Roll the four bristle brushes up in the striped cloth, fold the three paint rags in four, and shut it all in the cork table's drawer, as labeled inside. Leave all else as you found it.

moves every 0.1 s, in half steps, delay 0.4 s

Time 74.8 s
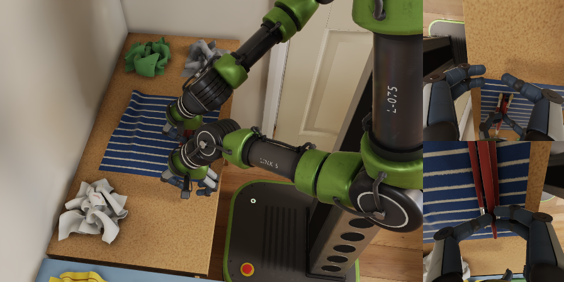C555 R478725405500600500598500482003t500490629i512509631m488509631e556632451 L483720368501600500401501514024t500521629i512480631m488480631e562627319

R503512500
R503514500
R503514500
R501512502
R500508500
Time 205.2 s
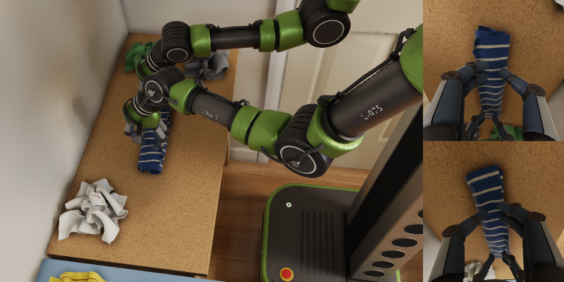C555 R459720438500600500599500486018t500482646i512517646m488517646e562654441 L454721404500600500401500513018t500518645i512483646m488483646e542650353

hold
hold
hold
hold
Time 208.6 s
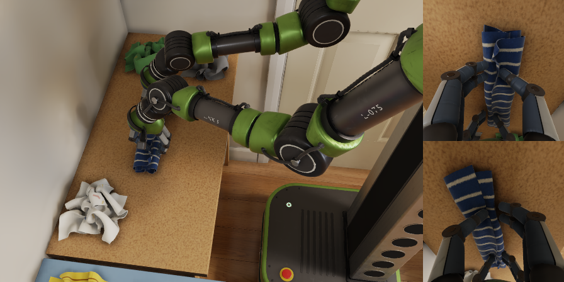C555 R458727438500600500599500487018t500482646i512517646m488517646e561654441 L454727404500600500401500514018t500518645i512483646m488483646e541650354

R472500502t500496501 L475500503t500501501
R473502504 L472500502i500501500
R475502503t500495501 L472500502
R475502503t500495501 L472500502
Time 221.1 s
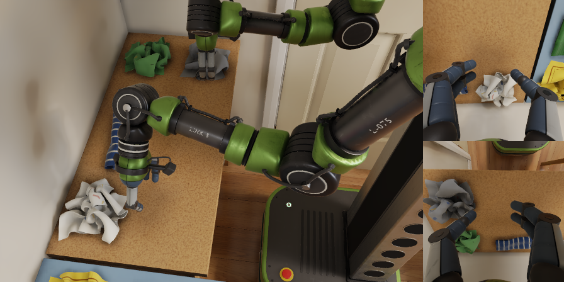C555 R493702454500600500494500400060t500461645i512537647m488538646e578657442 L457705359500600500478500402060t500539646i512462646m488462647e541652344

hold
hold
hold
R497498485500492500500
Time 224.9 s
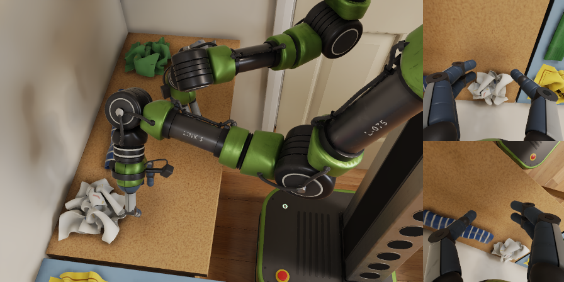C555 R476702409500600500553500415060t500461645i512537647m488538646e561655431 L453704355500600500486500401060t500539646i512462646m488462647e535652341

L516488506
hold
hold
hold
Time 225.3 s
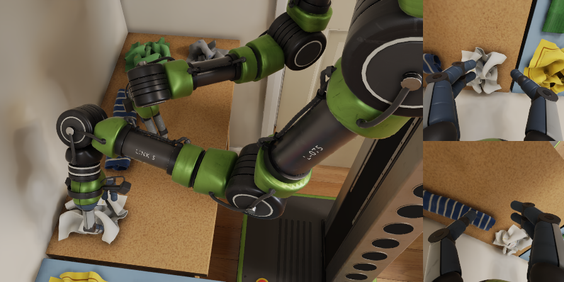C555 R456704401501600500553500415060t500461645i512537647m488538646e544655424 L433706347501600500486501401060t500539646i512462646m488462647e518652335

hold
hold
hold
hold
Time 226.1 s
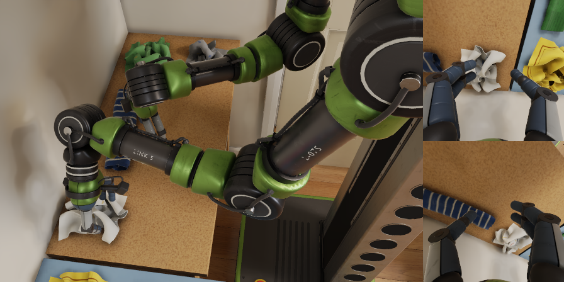C555 R457703401501600500553500415060t500461645i512537647m488538646e544655424 L434705347501600500486500401060t500539646i512462646m488462647e518652334

hold
R503496500 L503496500
R503482500e499484498 L503482500e498484501
R503466500e499466498 L503466500e498466501
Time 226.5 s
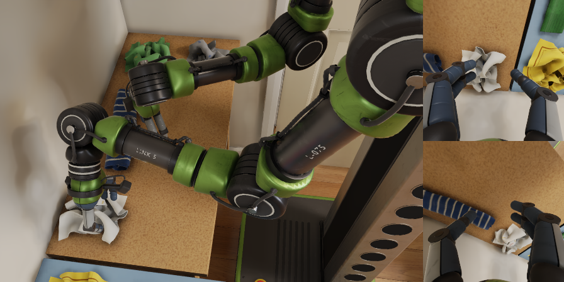C555 R457703401500600500553500415060t500461645i512537647m488538646e544655424 L435705347500600500486500401060t500539646i512462646m488462647e518652334

R503450500e497450500 L503450500e498450501
R503448500e497444500 L503446500e498444501
R503454500e499452498 L503454500e498452501
hold
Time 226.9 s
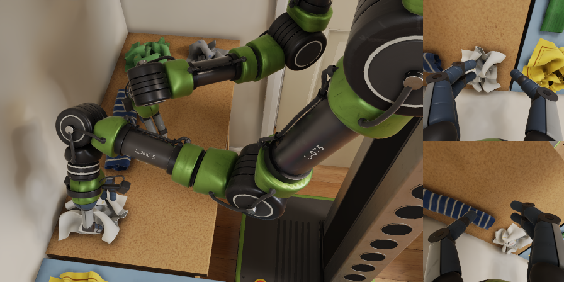C555 R457702401500600500553500415060t500461645i512537647m488538646e544654424 L435705347500600500486500401060t500539646i512462646m488462647e518651334

L502486499
hold
hold
hold
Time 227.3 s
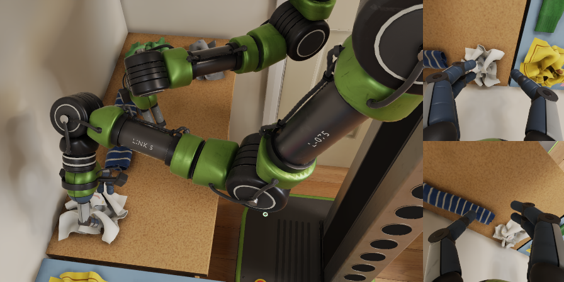C555 R457694401500600500553500415060t500461645i512537647m488538646e544646424 L435697347500600500486500401060t500539646i512462646m488462647e518643334

hold
L502500499503494500500t500495500i500505500m500508500
L502504496507486500500m500510500
L503510493512476499500t500495500i500505500m500505500
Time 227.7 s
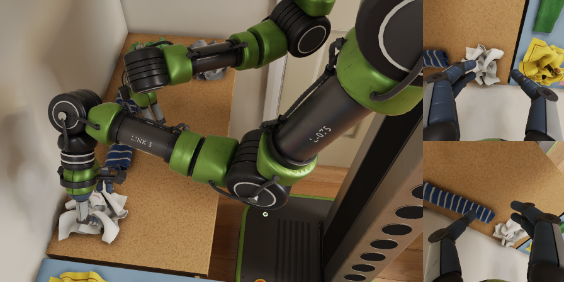C555 R457693401500600500553500415060t500461645i512537647m488538646e544645424 L435695347500600500486500401060t500539646i512462646m488462647e518642334

L503514490517466500500t500495500i500505500m500505500
L504516488519462499500t500495500i500505500
L504516485522460499500t500499500i500501500m500502500
L504516485520458498500t500493498i500505499m500506498
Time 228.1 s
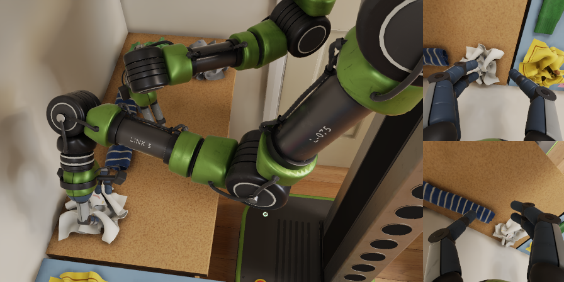C555 R457693401500600500553500415060t500461645i512537647m488538646e544645424 L435696347500600502490502401051t500535646i512466646m488468647e518642334

L504516485520458498500t500498500i500502500m500501500
L502516486522458499500t500494499i500504500m500505499
L502516486522458499500t500501501i500500501m500498501
L505516487522458499500
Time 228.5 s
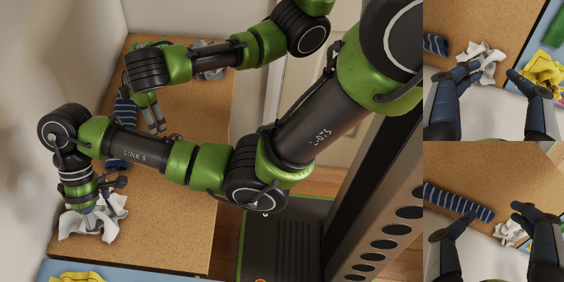C555 R457693401500600500553500415060t500461645i512537647m488538646e544645424 L435698345499599513511513401044t500531646i512470647m488471647e517642332

L505516487520458498500i500499500
L505516487520460498500m500499500
L505516489520460498500
L505516489520458501500
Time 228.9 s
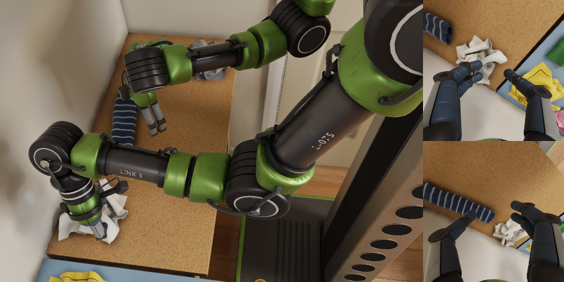C555 R457693401500600500553500415060t500461645i512537647m488538646e544645424 L435701343496597524534524409037t500527645i512472647m488474646e517642330

L506514491520458501500
L506514491520458501500
L503514490520458498500
L503516490515458494500
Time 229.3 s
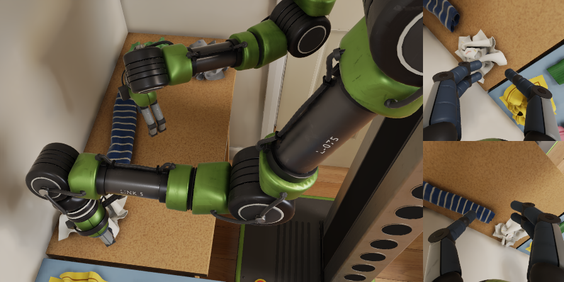C555 R457693401500600500553500415060t500461645i512537647m488538646e544645424 L435704341489593535556535425040t500529646i512472647m488472647e518642326

L504520492513458491500
L505520494511458487500
L504520495510456486500
L503516498508456487500
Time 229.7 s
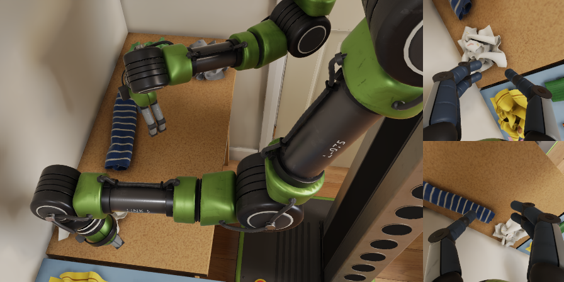C555 R457693401500600500553500415060t500461645i512537647m488538646e544645424 L435707339481590541570541442040t500529646i512472647m488472647e520643325

L503516498508456487500
L504514499508456487500
L504516499510458486500
L506514501508458484500
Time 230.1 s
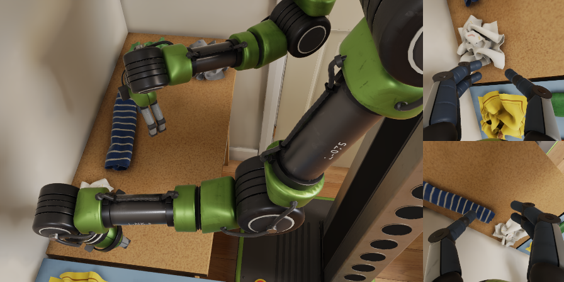C555 R457693401500600500553500415060t500461645i512537647m488538646e544645424 L436710338478588541584539463040t500529646i512472647m488472647e519643323

L506516501509460481500
L504516502509460479500
L505516504508460477500
L506514505510462476500
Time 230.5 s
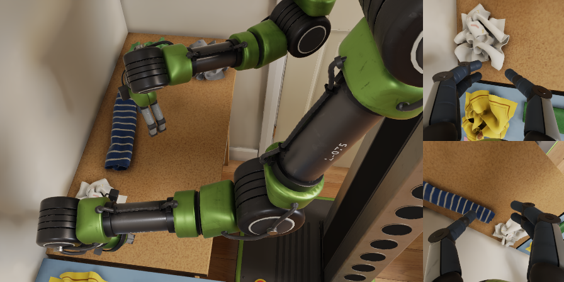C555 R457693401500600500553500415060t500461645i512537647m488538646e544645424 L436713338474588539593533486040t500529646i512472647m488472647e519643322

L508514504508462477500
L507512503508468480500
L505510504506474484500
hold
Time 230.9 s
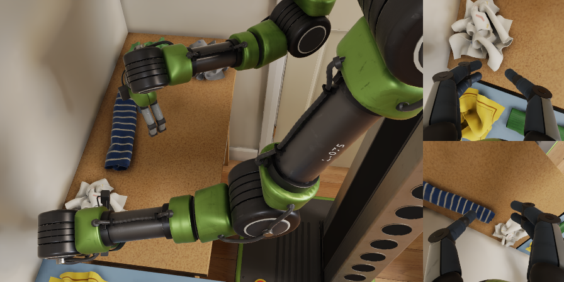C555 R457693401500600500553500415060t500461645i512537647m488538646e544645424 L437716338477590538597520512040t500529646i512472647m488472647e516642321

hold
hold
hold
hold
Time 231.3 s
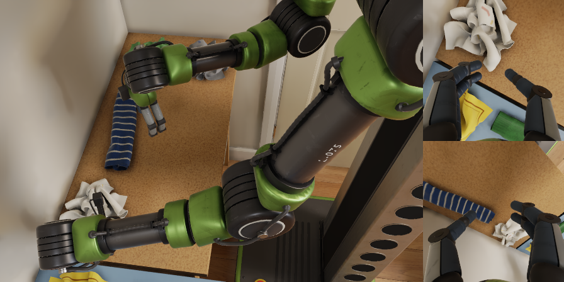C555 R457693401500600500553500415060t500461645i512537647m488538646e544645424 L437718339480590538596510527040t500529646i512472647m488472647e515641320

hold
hold
L504498502
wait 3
L500500503498500497500t500504500i500497500m500496500
L495502503494500492500t500505500i500495500m500495500
L490506507491500487500
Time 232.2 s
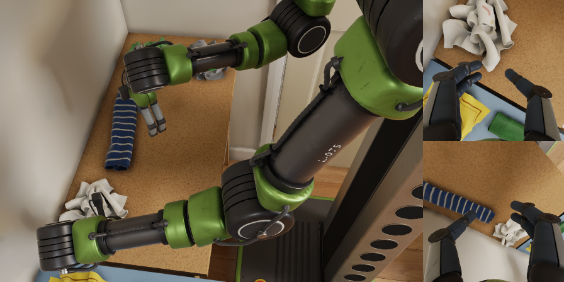C555 R457693401500600500553500415060t500461645i512537647m488538646e544645424 L438718339480590538595509529040t500529646i512472647m488472647e514641320

L486508508486500483500
L484510509485498482500
L484512509483498480500
L485512510483500480500
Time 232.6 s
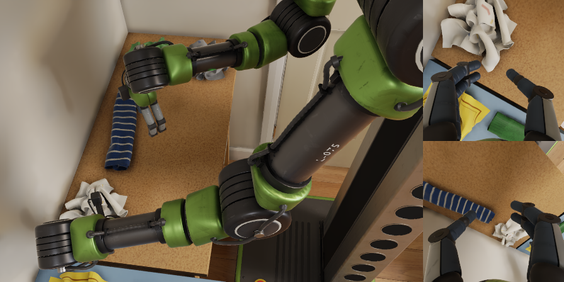C555 R457693401500600500553500415060t500461645i512537647m488538646e544645424 L437719339483591536596507529046t500532646i512469647m488469647e513641321

L489514508483500480500
L490524507487500485500
L493532507
L496534505497500495500
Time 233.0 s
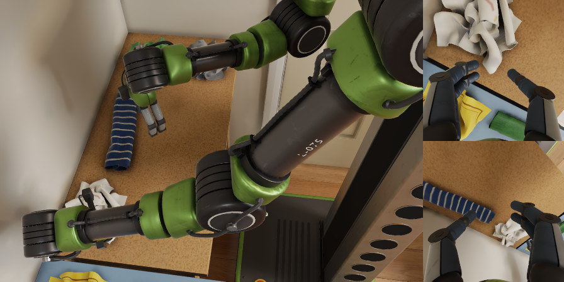C555 R457693401500600500553500415060t500461645i512537647m488538646e544645424 L435721341492596529596499529049t500533646i512467647m488467647e504637322

L501528504
L502518503
hold
hold
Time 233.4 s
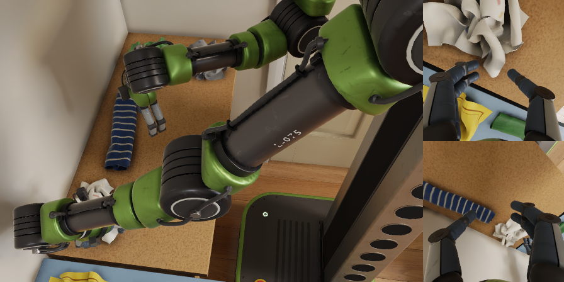C555 R457693401500600500553500415060t500461645i512537647m488538646e544645424 L433726342500598522595493529049t500533646i512467647m488467647e490627324

hold
hold
hold
hold
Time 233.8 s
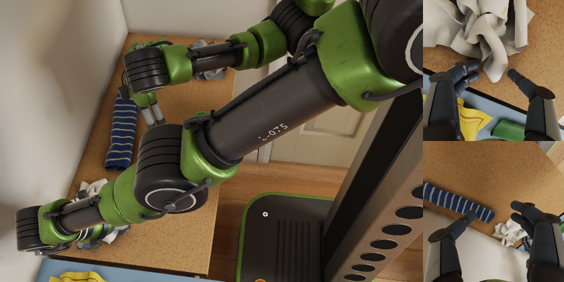C555 R457693401500600500553500415060t500461645i512537647m488538646e544645424 L432729342501598522595493529049t500533646i512467647m488467647e484623324

hold
L504494499
hold
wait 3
L504498502496500501500
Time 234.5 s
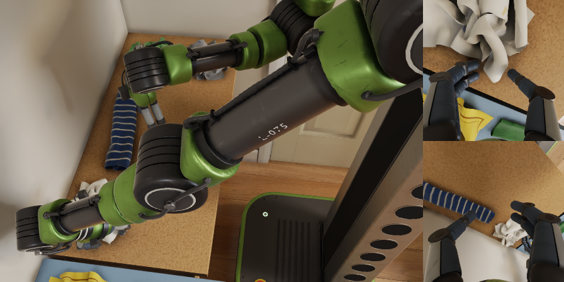C555 R457693401500600500553500415060t500461645i512537647m488538646e544645424 L433729342501598522595493529049t500533646i512467647m488467647e485624324

L505500504491502501500
L509500506486504500500
L511502505483504500500
L515502507483504500500
L516500508486502500500
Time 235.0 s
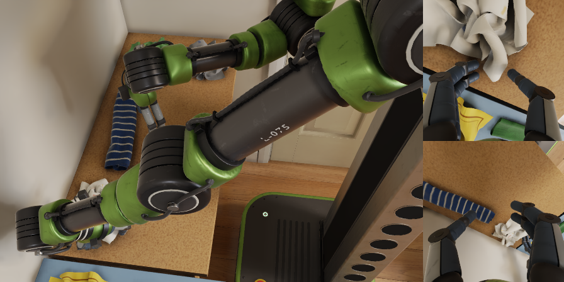C555 R457693401500600500553500415060t500461645i512537647m488538646e544645424 L433729342501598521595493529049t500533646i512467647m488467647e486624324

L520498511
L523498511
L520498511
L517498507
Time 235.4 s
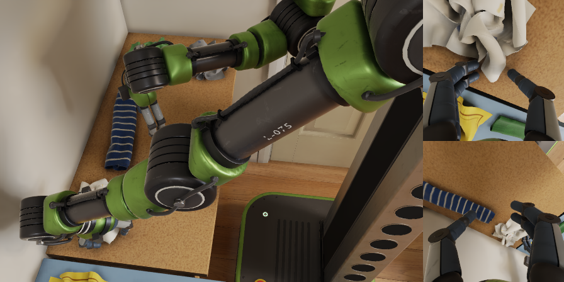C555 R457693401500600500553500415060t500461645i512537647m488538646e544645424 L434729342501599513596495528049t500533646i512467647m488467647e488626326

L511498505
hold
hold
L503498500
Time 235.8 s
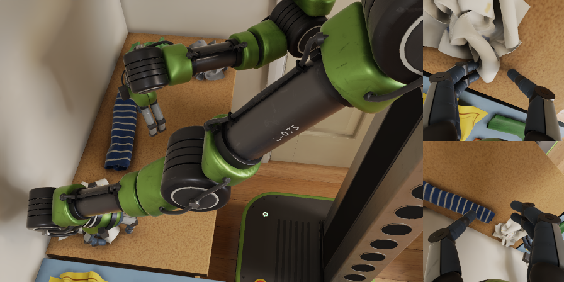C555 R457693401500600500553500415060t500461645i512537647m488538646e544645424 L437729344501600509596496528049t500533646i512467647m488467647e493630328

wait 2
Lt500494500i500505500m500505500
L500498500
L499498498i500505500m500505500
L496496498t500494500i500505500m500505500
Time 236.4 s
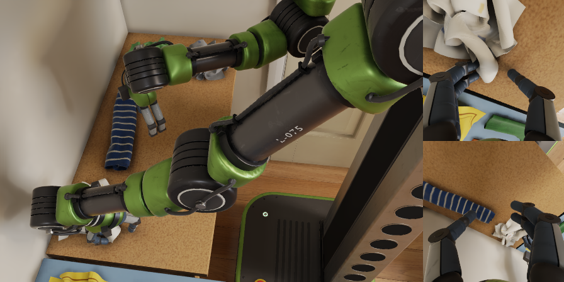C555 R457693401500600500553500415060t500461645i512537647m488538646e544645424 L438729344501600510596496528049t500533646i512467647m488467647e495631328

L496496498t500494500i500505500m500505500
L497496500t500494500i500505500m500505500
L497496500t500494500i500505500m500505500
L497498500t500494500i500505500m500505500
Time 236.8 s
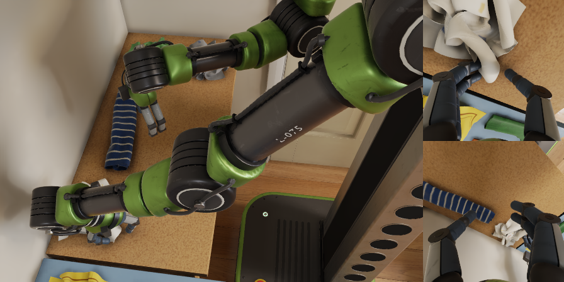C555 R457693401500600500553500415060t500461645i512537647m488538646e544645424 L437729344501600510596496528039t500528646i512472647m488472647e495631328

L496498498t500494500i500505500m500505500
L496496498t500494500i500505500m500505500
L496496498t500494500i500505500m500505500
L497496500t500494500i500505500m500505500
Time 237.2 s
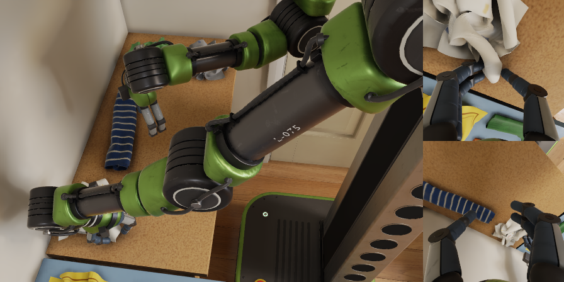C555 R457693401500600500553500415060t500461645i512537647m488538646e544645424 L436729344501600510596496528024t500520646i512478647m488479647e493630328

L497496500t500494500i500505500m500505500
L497496500t500494500i500505500m500505500
L497496500t500494500i500505500m500506500
L499496498t500494500i500505500m500506500
